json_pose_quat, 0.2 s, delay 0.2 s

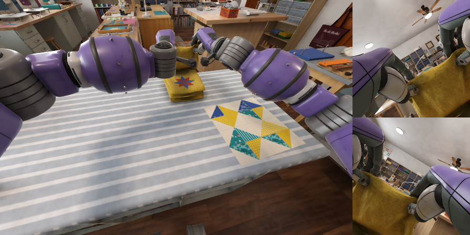R 719 -169 173, 71 20 -67, 66 11 74, 0, tips 12 47 120, 19 61 125, 4 62 126, -12 55 122. L 713 -67 174, 73 -12 -67, -67 3 -74, 0, tips 19 -45 122, 22 -62 126, 4 -58 126, -13 -52 122. Base. Head -9 49. Camera 187 -12 361, 65 -10 -75, -15 -99 0
{"right": {"position": [0.719, -0.169, 0.173], "rotation": [0.233, 0.579, 0.707, 0.332], "gripper": 0.000, "thumb": [0.012, 0.047, 0.120], "index": [0.019, 0.061, 0.125], "middle": [0.004, 0.062, 0.126], "ring": [-0.012, 0.055, 0.122]}, "left": {"position": [0.713, -0.067, 0.174], "rotation": [0.252, -0.618, 0.673, -0.318], "gripper": 0.000, "thumb": [0.019, -0.045, 0.122], "index": [0.022, -0.062, 0.126], "middle": [0.004, -0.058, 0.126], "ring": [-0.013, -0.052, 0.122]}, "base": [0.000, 0.000, 0.000], "head": [-0.151, 0.851]}

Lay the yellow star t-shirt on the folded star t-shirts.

{"right": {"position": [0.692, -0.171, 0.151], "rotation": [0.244, 0.572, 0.704, 0.343], "thumb": [0.020, 0.075, 0.103], "index": [0.020, 0.036, 0.114], "middle": [0.004, 0.047, 0.119], "ring": [-0.012, 0.055, 0.121]}, "left": {"position": [0.686, -0.069, 0.151], "rotation": [0.265, -0.614, 0.668, -0.327], "thumb": [0.021, -0.077, 0.102], "index": [0.019, -0.034, 0.113], "middle": [0.005, -0.044, 0.119]}, "head": [-0.148, 0.849]}
